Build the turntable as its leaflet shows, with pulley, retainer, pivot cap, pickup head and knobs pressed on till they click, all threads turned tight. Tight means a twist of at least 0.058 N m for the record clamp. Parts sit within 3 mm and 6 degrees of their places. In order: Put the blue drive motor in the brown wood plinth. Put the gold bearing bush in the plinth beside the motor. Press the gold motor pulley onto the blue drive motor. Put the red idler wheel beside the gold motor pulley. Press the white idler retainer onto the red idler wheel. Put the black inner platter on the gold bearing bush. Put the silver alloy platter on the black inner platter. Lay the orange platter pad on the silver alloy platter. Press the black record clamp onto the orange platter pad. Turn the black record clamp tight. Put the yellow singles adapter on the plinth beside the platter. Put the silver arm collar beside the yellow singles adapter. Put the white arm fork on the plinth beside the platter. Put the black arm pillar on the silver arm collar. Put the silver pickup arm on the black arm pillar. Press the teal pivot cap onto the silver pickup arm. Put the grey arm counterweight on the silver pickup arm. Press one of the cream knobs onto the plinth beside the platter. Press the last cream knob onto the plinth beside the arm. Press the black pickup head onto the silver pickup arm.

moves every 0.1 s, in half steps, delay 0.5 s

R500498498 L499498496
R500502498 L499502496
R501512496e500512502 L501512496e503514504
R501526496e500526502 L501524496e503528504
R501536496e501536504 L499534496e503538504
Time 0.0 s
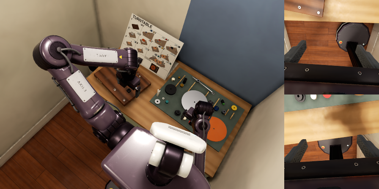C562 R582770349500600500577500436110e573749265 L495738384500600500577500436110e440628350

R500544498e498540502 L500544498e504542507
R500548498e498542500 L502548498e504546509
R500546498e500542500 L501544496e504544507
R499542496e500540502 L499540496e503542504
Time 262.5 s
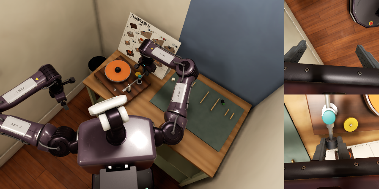C562 R522796447500600500430500572022e564701390 L404778385500600500544500410110e360699326

hold
hold
hold
R502500498500500500512
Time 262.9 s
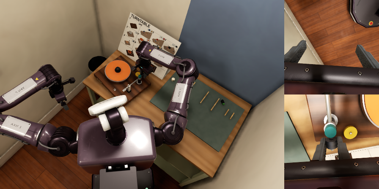C562 R518796443500600501430500571022e564701390 L403778385500600500544500410110e360699326

hold
hold
R502498498
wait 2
R502484498500500500503
R502456498
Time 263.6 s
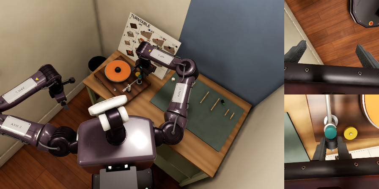C562 R518796443500600500430500572022e564701390 L404778385500600500544500410110e360698326

R511440496500496500500
R529440492500486500500
R545460489500474500500e521470484
R555490489500468500500
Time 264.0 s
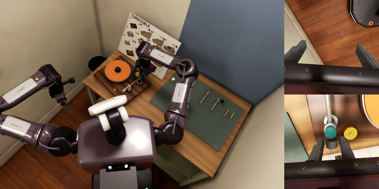C562 R518796443500600500430500572037e564701390 L404778385500600500544500410110e360698326

R557508489500466500500
R557514491500464500500
R555514491500464500500
R551516492500464500500
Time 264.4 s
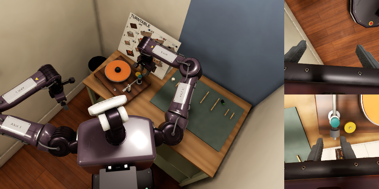C562 R521784442500600500425500566037e567695387 L403778385500600500544500410110e360699326

R548518495500464500500
R546518497500464500500e517514495
R545518499500464500500e519518494
R545518499500464500500e516518497
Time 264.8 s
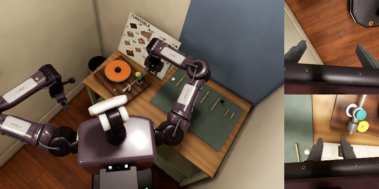C562 R534786441500600500410500544037e574693383 L404778385500600500544500410110e360698326

R543518500500464500500e516518497
R542520498500464500500e514518497
R541518500502464500500e512516498
R537518503502464500500e512520498
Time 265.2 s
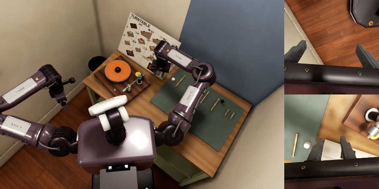C562 R544790440500600500402500517037e580694380 L404778385500600500544500410110e360698326

R534518506500464500500e505520503
R532518506500464500500e499518506
R528516509500464500500e499520506
R528518509500464500500
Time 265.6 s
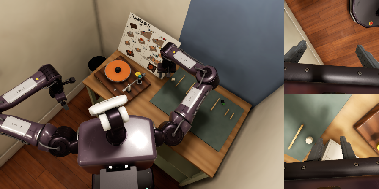C562 R553794440500600500401500490037e585698378 L404778385500600500544500410110e360698326

R528518509502464500500
R528518509502464500500e497518507
R525518511500464500500e494522509
R521518514500464500500e488518513
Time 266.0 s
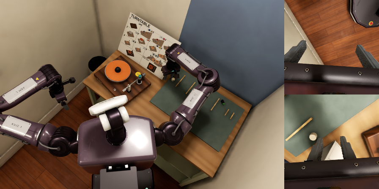C562 R561798442500600500407500463037e588701377 L404778385500600500544500410110e360698326

R519518515500464500500e485520515
R518518517500464500500e483520516
R514518518500466500500e481516516
R514514518502468500500e481520516
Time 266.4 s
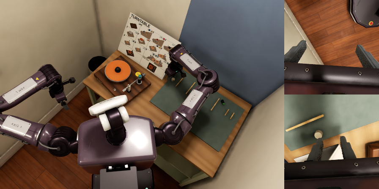C562 R567803444500600500421500439037e588705378 L404778385500600500544500410110e360698326

R513514514502472500500e484520513
R508510509500478500500e480514514
R505504503500486500500
hold
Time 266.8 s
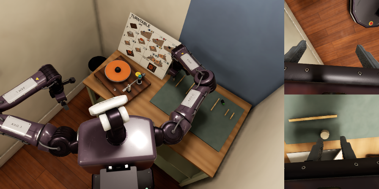C562 R571807449500600500440500420037e586709380 L404778385500600500544500410110e360698326

hold
hold
hold
hold
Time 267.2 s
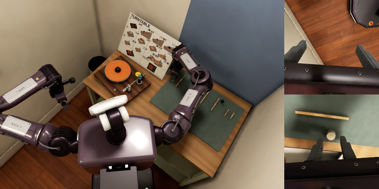C562 R573810452499600500457500410037e583712382 L404778385500600500544500410110e360698326

R500502498
R500518498
R500536498500500498500
R500540498e486538511
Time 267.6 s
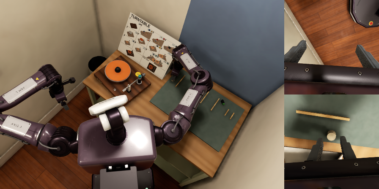C562 R573810452500600500458500409037e583712383 L404778385500600500544500410110e360698326

R502534498
R502520498
R500504498
hold
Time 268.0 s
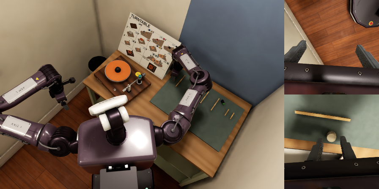C562 R573813452500600500458500409037e583713383 L404778385500600500544500410110e360698326

R499498496500500500475
R500498498
hold
hold
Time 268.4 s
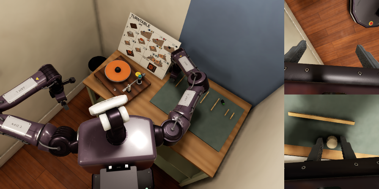C562 R573819452500600500458500409037e581718384 L404778385500600500544500410110e360698326

hold
hold
hold
hold
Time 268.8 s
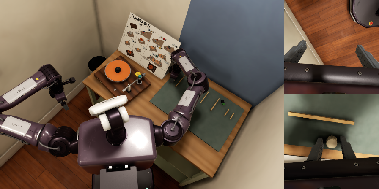C562 R573819452500600500458500409037e581718384 L404778385500600500544500410110e360698326

hold
hold
hold
hold
